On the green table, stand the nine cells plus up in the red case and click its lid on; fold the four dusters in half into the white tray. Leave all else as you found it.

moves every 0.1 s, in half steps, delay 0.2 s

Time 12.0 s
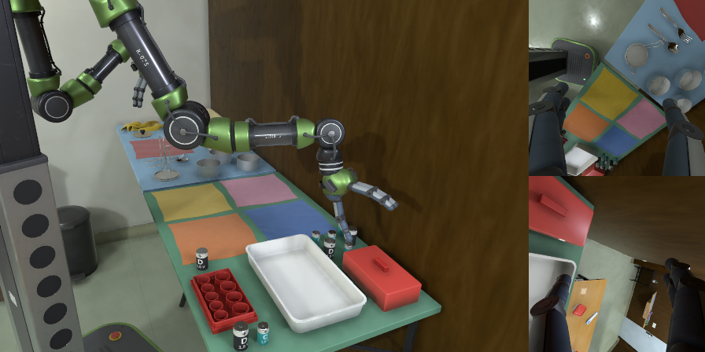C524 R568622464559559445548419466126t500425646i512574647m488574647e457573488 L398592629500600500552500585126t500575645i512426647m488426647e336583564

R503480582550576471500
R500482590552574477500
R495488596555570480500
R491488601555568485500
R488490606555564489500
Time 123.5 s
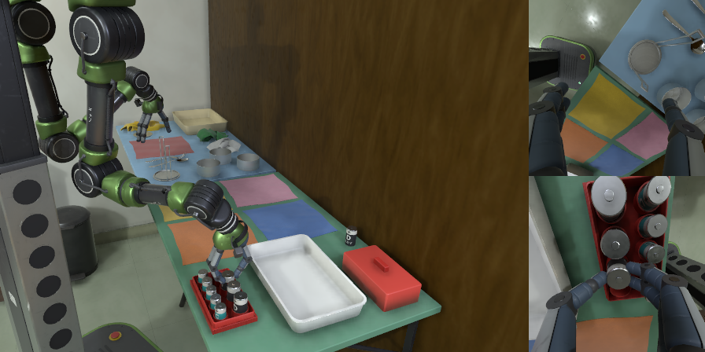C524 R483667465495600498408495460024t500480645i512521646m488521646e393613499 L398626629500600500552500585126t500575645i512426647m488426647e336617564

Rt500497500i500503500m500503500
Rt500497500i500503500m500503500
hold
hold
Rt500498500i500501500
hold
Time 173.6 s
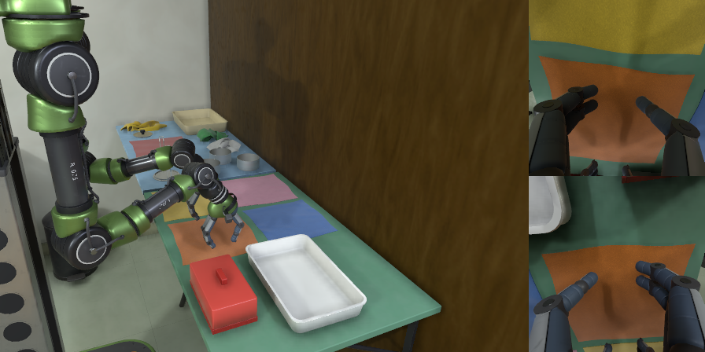C524 R474672514499600499408498460053t500464645i512534646m488534647e402631444 L456672554499600500592501540052t500535645i512466646m488466646e356630547

R499520502 L500522500
R498514499 L500514500
R498508499 L498508499
hold
hold
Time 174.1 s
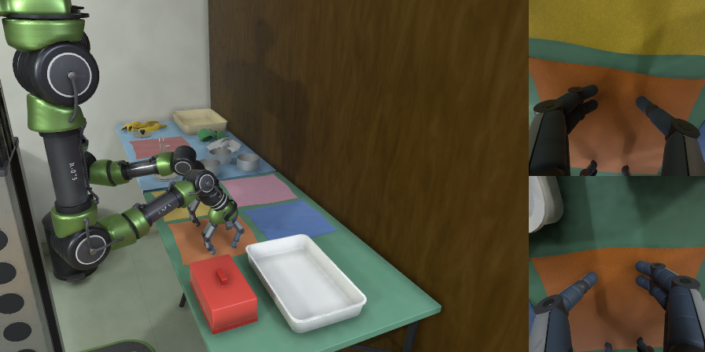C524 R474678514498600499408498460053t500464645i512534646m488534647e401630444 L457677554499600499591501540052t500535645i512466646m488466646e355630547

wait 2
R498502499 L500500500
R498504499 L500502500
R498506499
R498506499 L498502499
R498506499 L498502499
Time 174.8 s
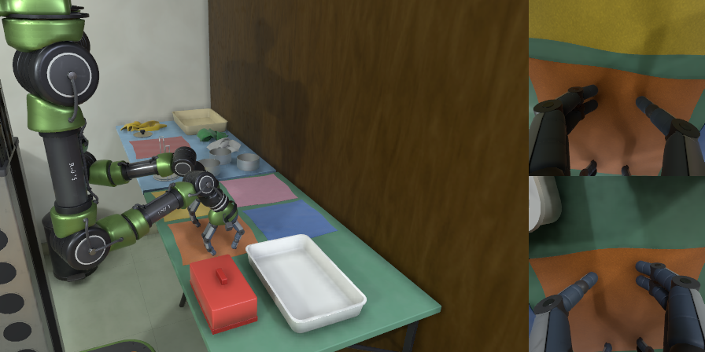C524 R474678514499600499408499460053t500464645i512534646m488534647e401630444 L457678554499600499591501540052t500535645i512466646m488466646e355630547

R498508499
R498506499 L498502499
L498504499
R498504499t500500501
Ri500500501
Lt500500501
hold
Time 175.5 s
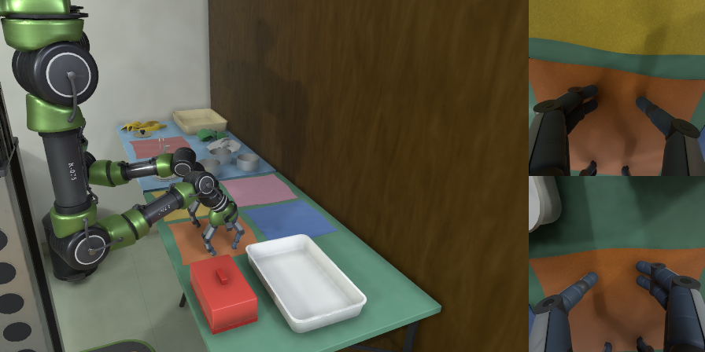C524 R475678514499600500408499460053t500465646i512534647m488535647e401630444 L457678554499600500591501540053t500535645i512466646m488466646e355630547

Rt500499500m500499500
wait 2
Rt500505500i500495500m500495500 Lt500495500i500505500m500505500
hold
Rm500495500 Lt500495500
R496504498t500505500m500495500 Lt500499500i500505500m500505500
Rt500505500i500494500m500495500 Li500505500m500505500
Rt500506500m500495500 Li500505500m500505500
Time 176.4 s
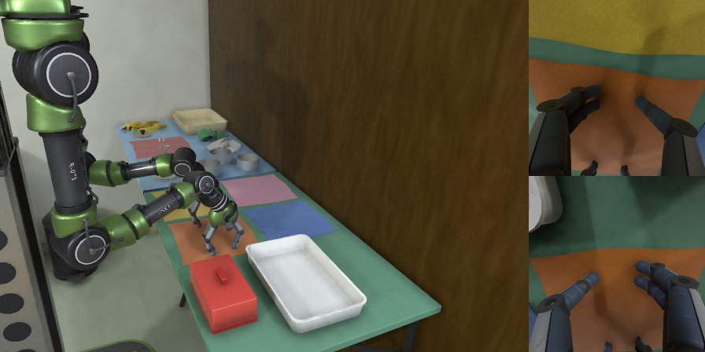C524 R475678514499600500408499460049t500467646i512534647m488531647e401630444 L457678555500600500591500541047t500534646i512469647m488470647e355630547

Ri500500499m500495500 Li500505500m500505500
Rt500506500m500495500 Li500505500m500505500
Rt500506500m500495500 Lt500499500i500505500m500505500
Rt500506500m500495500 Li500505500m500505500
Rt500507500m500495500 Li500505500m500505500
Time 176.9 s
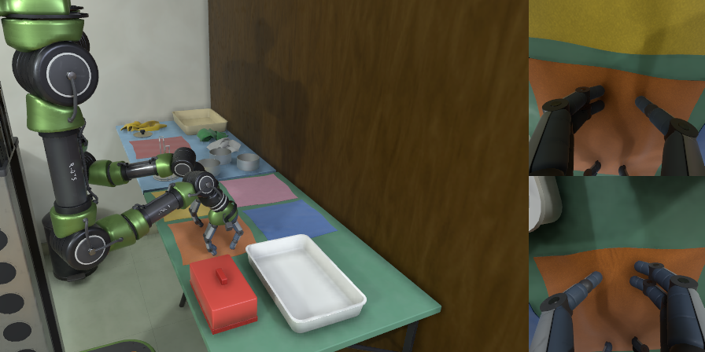C524 R475678514499600500408499460040t500471646i512533646m488524647e401630444 L457678554500600500591500541041t500535646i512476647m488477646e355630547

Rt500507499m500495500 Li500506500m500505500
R495506498t500508499m500495500 Lt500499500m500505500
Rt500507499m500495500 Li500501500m500505500
R496506498t500507500m500494500 Lt500499500i500501499m500505500
Rt500506500 Lm500505500
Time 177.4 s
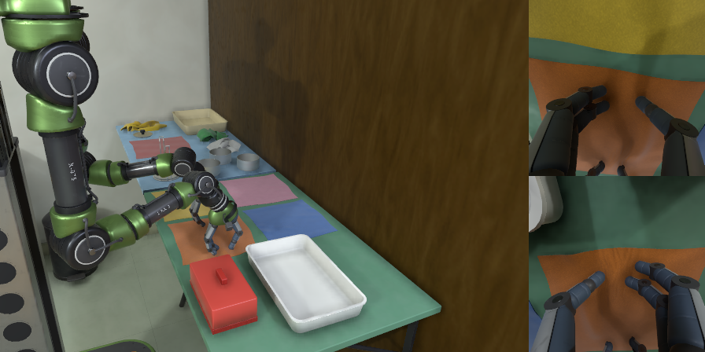C524 R475678514499600500408499460032t500476646i512533646m488518647e401630444 L457678554499600500591501541037t500535646i512478647m488484647e355630547

Rt500506499m500499499 Lm500505500
Rt500507499m500499499 Lm500505500
Rt500507499 Lm500505500
R496504498 Lm500506500
Rt500506499 Lt500495499i500503499m500504498
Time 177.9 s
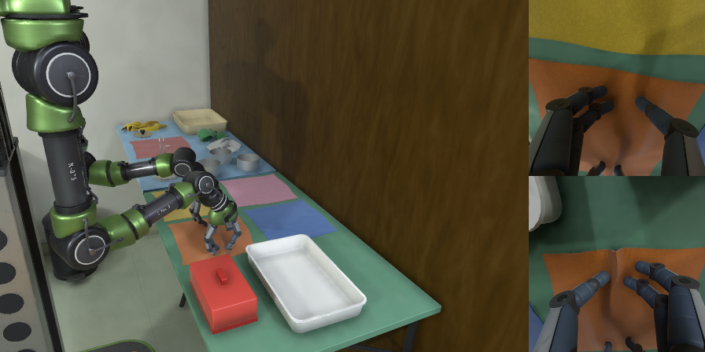C524 R475678514499600500408499460025t500482646i512533646m488516647e401630444 L457678554499600500591501540034t500535646i512478646m488490647e355630547

Rt500506500 Lt500486497i500509497m500510495
R497506497t500506500 Lt500478494i500515495m500516492
Lt500479493i500515495m500514493
Rt500507499 Lt500485495i500512497m500511496
Rt500507499 Lt500504505i500496505m500495506
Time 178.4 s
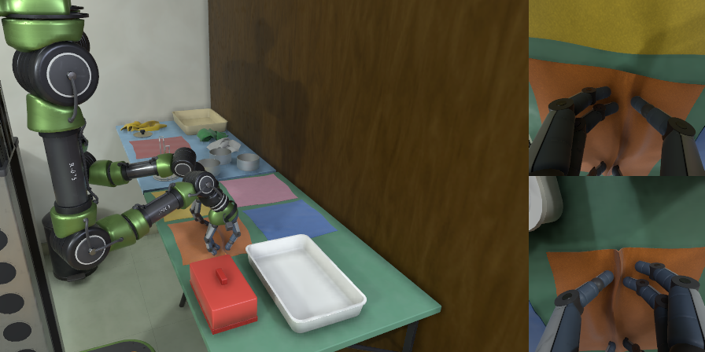C524 R475678515499600500408499460020t500488646i512533646m488515646e401631444 L457679554499600499591501540007t500519642i512489643m488501642e355630547

R493506495t500507499 L498500499t500510505i500495505m500490505
Rt500506499 L498504499i500497504
Rt500506499 Li500502502
Rt500502499
Rt500508496i500494499m500494498 Li500503501
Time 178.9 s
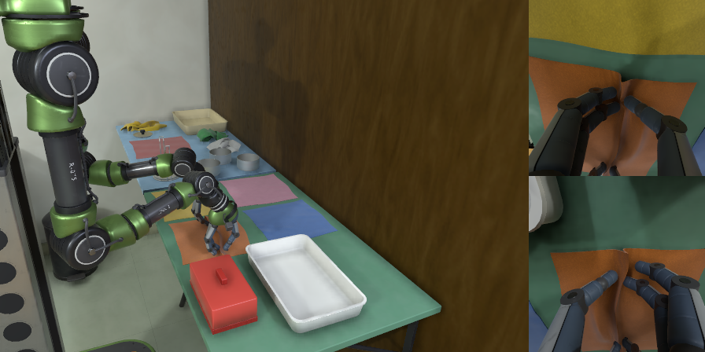C524 R475678514499600500408499460014t500493646i512533646m488515646e401630444 L457679554499600500591501540008t500519644i512491645m488497645e355630547

Rt500515492i500487498m500488496 L500506500t500498500i500502499m500502499
R498504499t500519489i500483497m500484494 L502504501t500489497i500507497m500508497
R500504500 Lt500482493i500513493m500514493
Ri500489497m500485494 Lt500482493i500513494m500513494
R500506500t500514492i500493498m500484494 Lt500487495i500511495m500510496
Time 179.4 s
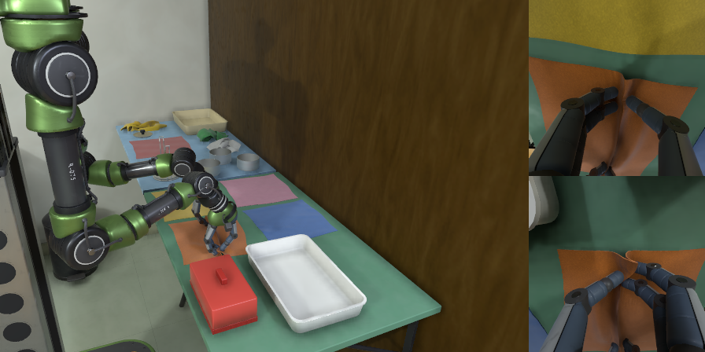C524 R474679514499600500408499460000t500502642i512522644m488513645e401631444 L457679554499600500591501540003t500517643i512496645m488498644e355630547

R500504500 L498502499
L498504499m500510495
Rm500483494 Lt500487495i500509496m500511495
Rt500514492
hold
